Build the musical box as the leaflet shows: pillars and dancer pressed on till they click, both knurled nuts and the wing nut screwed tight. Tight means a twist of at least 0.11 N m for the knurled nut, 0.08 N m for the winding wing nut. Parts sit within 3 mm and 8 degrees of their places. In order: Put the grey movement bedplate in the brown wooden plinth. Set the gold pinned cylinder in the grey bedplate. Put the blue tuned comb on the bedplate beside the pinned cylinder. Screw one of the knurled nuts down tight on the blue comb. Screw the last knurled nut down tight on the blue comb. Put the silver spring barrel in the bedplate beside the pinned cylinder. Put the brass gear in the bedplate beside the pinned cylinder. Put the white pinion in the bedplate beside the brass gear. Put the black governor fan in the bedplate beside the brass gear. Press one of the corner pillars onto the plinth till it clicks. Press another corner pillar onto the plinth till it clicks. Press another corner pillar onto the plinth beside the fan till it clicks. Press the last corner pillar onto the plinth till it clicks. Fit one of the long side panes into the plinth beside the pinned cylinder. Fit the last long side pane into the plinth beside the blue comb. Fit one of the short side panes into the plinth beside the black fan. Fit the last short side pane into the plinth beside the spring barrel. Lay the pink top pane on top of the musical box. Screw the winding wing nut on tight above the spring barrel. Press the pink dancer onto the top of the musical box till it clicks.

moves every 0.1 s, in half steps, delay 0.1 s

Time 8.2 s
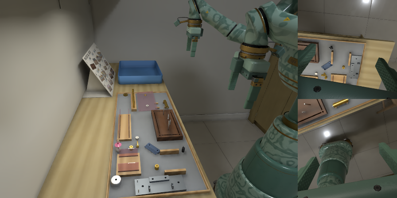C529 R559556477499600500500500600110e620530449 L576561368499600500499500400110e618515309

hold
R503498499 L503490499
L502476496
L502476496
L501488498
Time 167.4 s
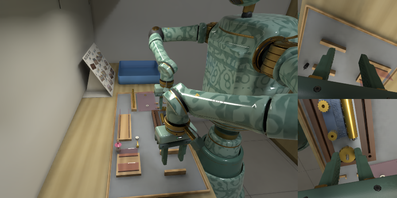C529 R528621443500600500401500488027e516541509 L526607344500600500404500471045e582533302

R502510501
R502510501
R500510500
R500510500
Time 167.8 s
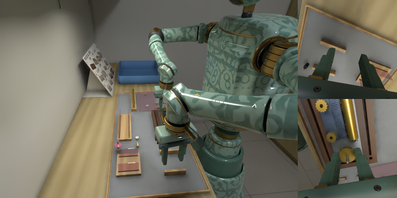C529 R528623443500600500401500488027e516543509 L526607344500600500404500471045e582533302

R502508501
R502508501
R502510501
R500510500
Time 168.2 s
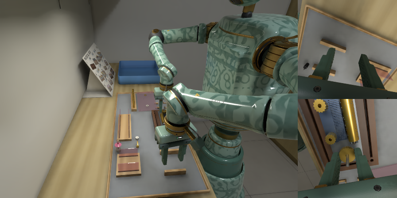C529 R528626443500600500401500488027e516544509 L526607344500600500404500471045e582533302

R500510500
R502510501
R502508501
hold
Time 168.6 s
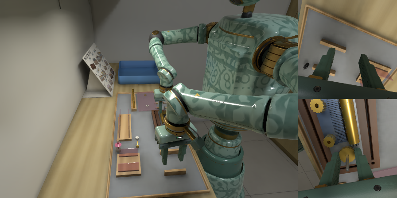C529 R528628443500600500401500488027e516546508 L526607344500600500404500471045e582533302

hold
R500500500
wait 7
R500500500500500500510
hold
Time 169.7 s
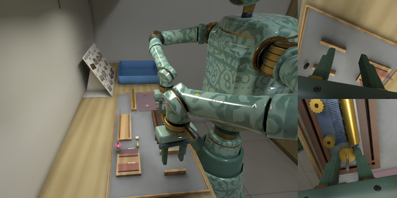C529 R528628442500600500401500488028e516546508 L526607344500600500404500471045e582533302

hold
R502498501
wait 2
R500496500
R500482500
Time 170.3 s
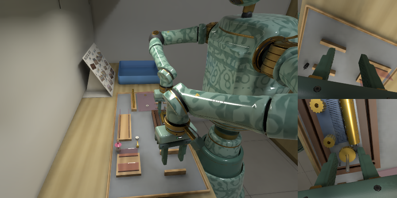C529 R528628443500600500401500488037e516546508 L526607344500600500404500471045e582533302

R501462503
R499434506
R496418513 L500500504500500500483
R486434547 L492502516500506500500
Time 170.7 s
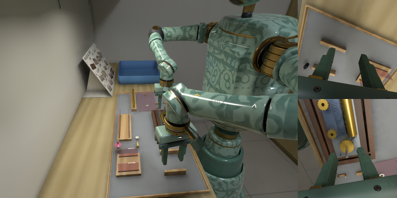C529 R527618443499600500401499488037e516540510 L526607344500600500404500471044e582533302

R476458580 L482506531500512500500
R469478598 L471508553500520500500
R466492604 L463510569500530500500
R468496605 L458514580500538500500
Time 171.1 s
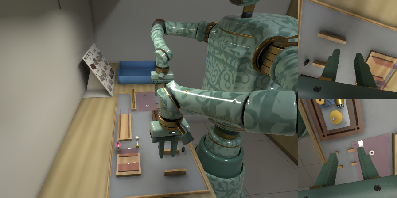C529 R522610460500600500401500488037e521532526 L521609353500600500401500483028e574534305

R469496603 L455516585500544500500
R468494605 L452514588500550500500
R468496605 L453514586502552501500
R470496601 L455514587502552501500
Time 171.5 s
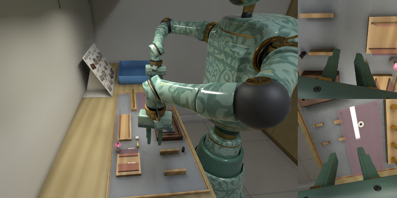C529 R515609482500600499401500488037e533532547 L511612371501600499401501517028e557536316

R470494597 L455514585501550503500
R473494585 L454514584501548503500
R478496572 L454518584502546501500
R483498552 L457530577502540501500e457526577
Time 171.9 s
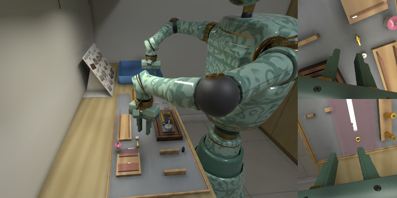C529 R509608502500600499401500488037e547533559 L501615389501600500414501552028e543541331

R489498535 L464544563501534503500
R496498518 L479554537499520502500
L493554514499508502500
L498544499501502503500
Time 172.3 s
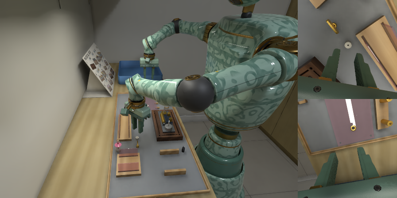C529 R507608509500600499401500488037e552534562 L495625401501600499427501568028e536548346

L502532496
L501516498
hold
hold
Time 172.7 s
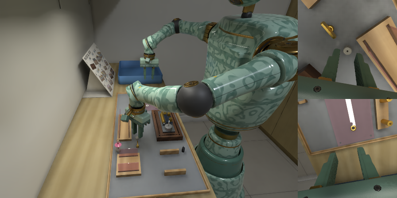C529 R507607508500600500401500488037e552534562 L495631401500600500427500568028e537553347

hold
L502512496
L500522496
L501524498
L500518500
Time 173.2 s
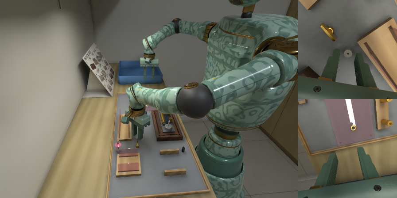C529 R507607508500600500401500488037e551534562 L495634400500600500427500568028e537554348

hold
hold
L501500498500500500479
L501500498
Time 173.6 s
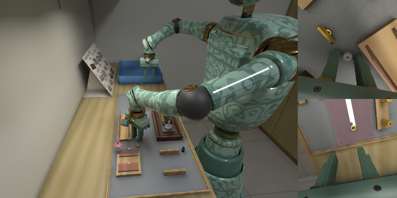C529 R507607508500600500401500488037e551534562 L495636400500600500427500568028e537556348

hold
hold
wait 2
L500480500
L500458500
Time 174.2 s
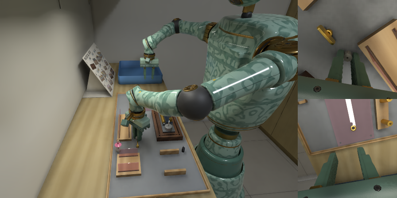C529 R507607508500600500401500488037e551534562 L495636400500600500427500568015e537556348

L500434500
L502416501
L506404510
L516410521
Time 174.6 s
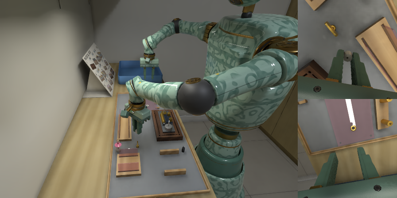C529 R507608508500600500401500488037e551534562 L495623400499600500427500568015e537548345

L537438547e488452514
L556472571
L565490581
L566496582
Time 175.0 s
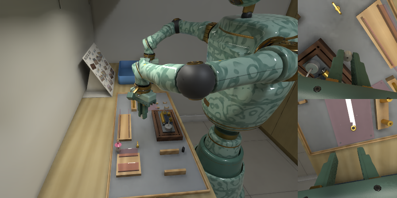C529 R507608508500600500401500488037e551534562 L502610410500600500427500568015e534539348

L566498582
L565500581
L565500581
L565500581
